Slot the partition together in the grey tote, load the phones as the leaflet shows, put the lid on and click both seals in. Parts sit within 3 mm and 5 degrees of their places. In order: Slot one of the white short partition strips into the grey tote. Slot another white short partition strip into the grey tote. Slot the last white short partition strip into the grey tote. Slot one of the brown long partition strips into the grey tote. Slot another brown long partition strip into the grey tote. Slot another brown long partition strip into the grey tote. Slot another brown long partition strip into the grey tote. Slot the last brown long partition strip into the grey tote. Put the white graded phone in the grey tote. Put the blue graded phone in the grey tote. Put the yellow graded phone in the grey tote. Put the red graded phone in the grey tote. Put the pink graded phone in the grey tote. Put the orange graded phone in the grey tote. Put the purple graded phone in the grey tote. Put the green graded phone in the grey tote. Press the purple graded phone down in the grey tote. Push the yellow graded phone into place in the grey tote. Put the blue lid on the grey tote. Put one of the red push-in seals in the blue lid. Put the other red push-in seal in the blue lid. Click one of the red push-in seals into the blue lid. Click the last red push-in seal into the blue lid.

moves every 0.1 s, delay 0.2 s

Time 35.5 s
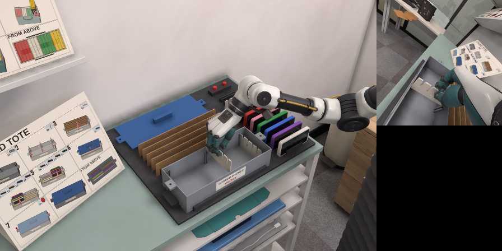C542 R519747495489599491418486444000t515542624i523553625m506554625r489543556l478542550e621718507

R501502499500500501500
R501507499500499501500
R501513499t504539476
R500515499
R501520499
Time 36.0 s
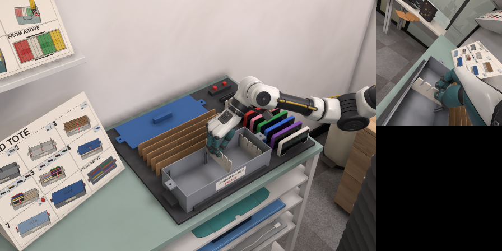C542 R520748495488599491419485444000t515542624i523553625m506554625r489543556l478542550e621718507

R501523499
R501525499
R501522499
R501513499
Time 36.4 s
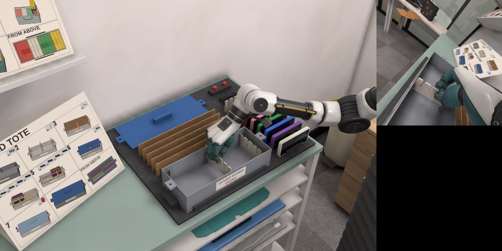C542 R519756495488599491419485443000t515542624i523553625m506554625r489543556l478542550e622719505

hold
hold
hold
Rt501521491i498489495m499489494
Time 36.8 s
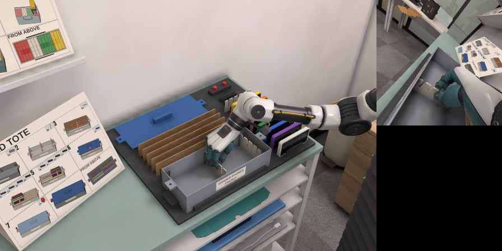C542 R519762495488599491419485443000t515542624i523553625m506554625r489543556l478542550e622719504

Rt501500500i500499500m500499500
Rt500498500i500502500m500502500
Rt500497500i500504500m500504500
Rt500495499i500506499m500506499r500499502l500499501
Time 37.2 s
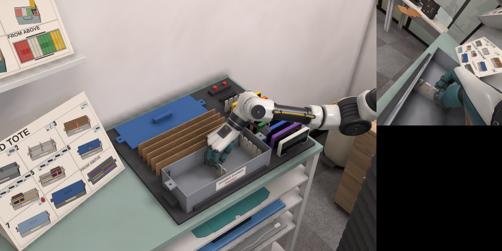C542 R519762495488599491419485443000t515540624i523554626m506554626r489543556l478542550e622719504

Rt500494500i500505500m500505500r501497503l501498505
Rt500496500i500502500m501501500r500498506l500499504
Rr500499504l501498504
Rm500499500r500500503l501499504
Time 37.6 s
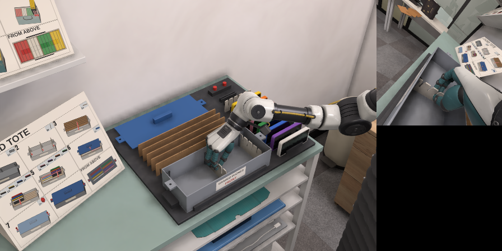C542 R519762495488599491419485443010t515535624i523560625m506560625r490540558l478540553e622719504

Rr500500502l501499504
R501492499r500500502l500501503
R500479499r500500502l500500502
R501466503501502500500r500500502
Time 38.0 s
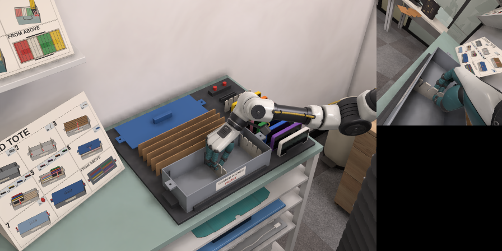C542 R519762495488599491419485443010t515534624i523559625m506559625r490540563l479539558e622719504

R503459509500505500500r500500502
R507464519500510500500r500500502
R510479529500515499500
R512493536500518499500
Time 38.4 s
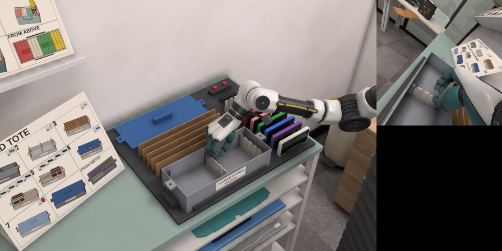C542 R520750497488599491417485447010t515534624i523559625m506559625r490540565l478539560e622718507

R512499540500520499500
R512499540500521500500
R512499539500521500500
R512499539500520499500
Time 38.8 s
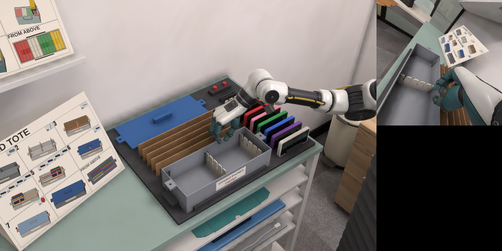C542 R524747514487599495405486472010t515534624i523559625m506559625r490540566l479539560e632716519

R512499539501520499500
R511499540501520499500
R511500539501521500500
R511500540500521499500
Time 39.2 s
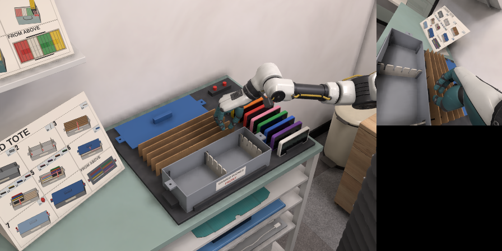C542 R528747527487599498401487495010t515534624i523559625m506559625r490540566l479539560e637713525

R512500539500520499500
R512499540500520499500
R512500539501520499500
R511499539501521500500
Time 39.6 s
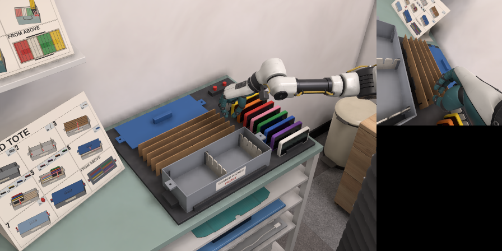C542 R533748543488599501403488522010t515534624i523559625m506559625r490540566l479539560e642709532

R511499540501521499500
R511499540500521499500
R511499540500521499500
R511499539500520500500
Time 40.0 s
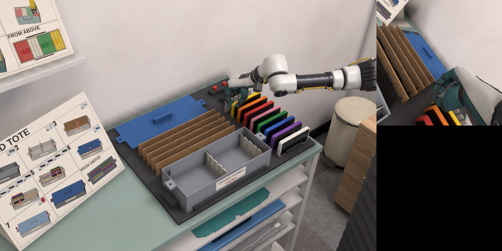C542 R537748559490599504413489547010t515534624i523559625m506559625r490540566l479539560e644705537

R511499539501520499500
R511502539501520499500
R510507537501520499500
R509513530500516499500
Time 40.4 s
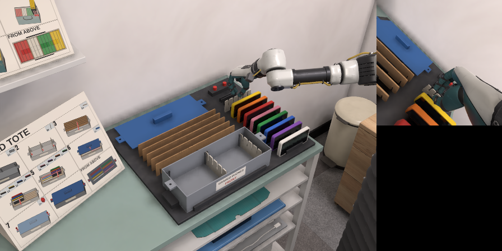C542 R541749575492599506428490569010t515534624i523559625m506559625r490540566l479539560e643701540

R506519517500510500500
R503517507
R501510501501501500500
R500501499
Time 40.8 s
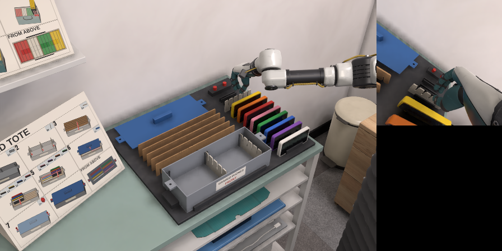C542 R544755585494600507442491581010t515534624i523559625m506559625r490540566l479539560e639703538

hold
hold
R500506500
R499513500501501500500
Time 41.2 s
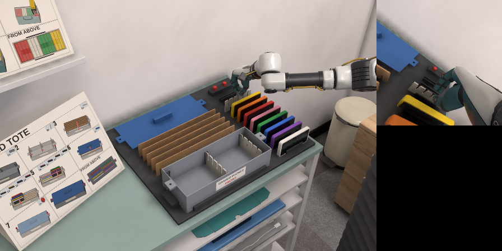C542 R544756586494600508443490581010t515534624i523559625m506559625r490540566l479539560e639704536

R499517500
R500514499
R501508499
hold
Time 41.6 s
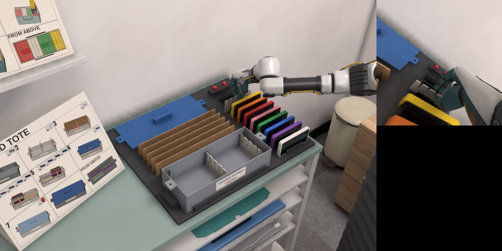C542 R544761586494599509443490582010t515534624i523559625m506559625r490540566l479539560e637706533

hold
hold
Rt500504500i500496500m500496500
R500499499
Rt500504500i500496500m500495500
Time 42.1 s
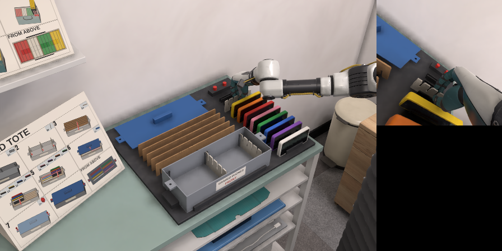C542 R544763586494599509443489582010t515534624i523559625m506559625r490540566l479539560e636707532

Rt500504500i500496500m500495500
Ri500496500m500495500
Rt500499500i500496500m500501500
Rt502516494i499494497m499493496r500500499l500501499
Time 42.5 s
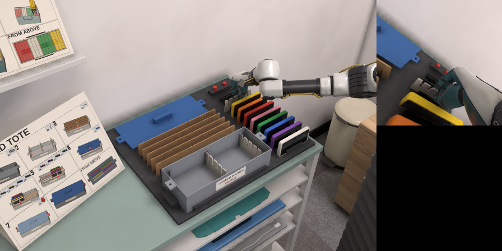C542 R544763586494599509443489582000t515538625i523554625m506553626r490540566l479539560e636707532

Rt504532484i497487493m499486491r500500497l501500497
Rt507542474i495481490m498479487
Ri495481490r500500497l501501497
Rt506539476r500500497l501501497
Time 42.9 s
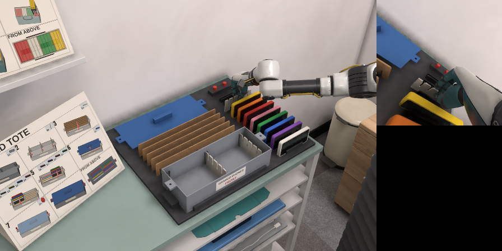C542 R544763586494599509443489582000t515541623i524553625m503553625r490540564l479539558e636707532

Ri495480489
Rr500500497l500500498
hold
Rr500501497l500500498
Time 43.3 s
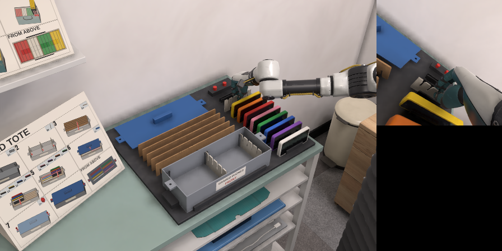C542 R544763586494599509443489582000t516541623i523553625m507553625r490540561l479540555e636707532

hold
R501491499
R501478499r500501498l500501499
R501463499
R500453499
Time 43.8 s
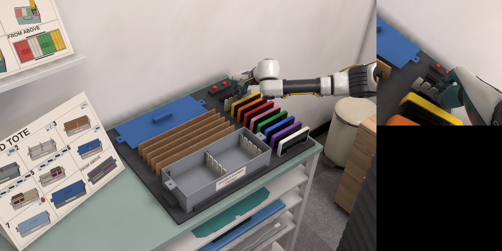C542 R544762586494599509443489582000t515542623i522553625m507553625r490541558l479540552e636707532

R498451494500498500500r499501499l500501499
R493454486500495500500
R487464472499491499500
R480479458499486499500
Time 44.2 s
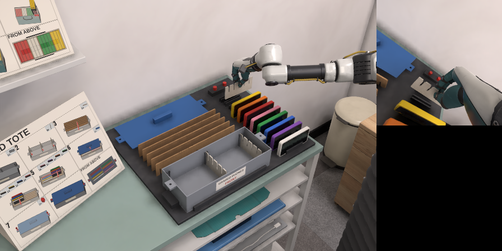C542 R543746585494599509442489581000t515541623i522553625m507552625r490542556l478541551e640700540

R474491448500482500500
R472497444500481500500
R472498444500481500500
R473498445500481500500
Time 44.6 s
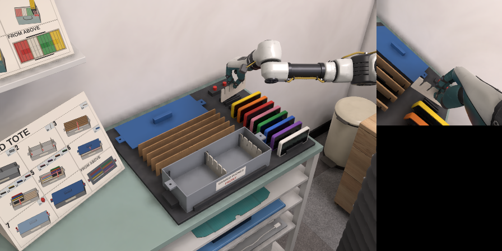C542 R535738569493599508428489569000t515541623i522553625m507552625r490542556l478542551e638701539

R473498444500480500500
R473498445500481500500
R473498444499481500500
R473499445499481500500
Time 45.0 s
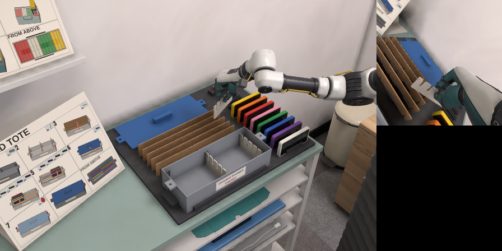C542 R525738548491599506413490548000t515541623i522553625m507552625r490542556l478542551e630710526

R473498445500481500500t504538476r500501500
R473498444500481500500
R473498445500481501500
R473498445499480501500
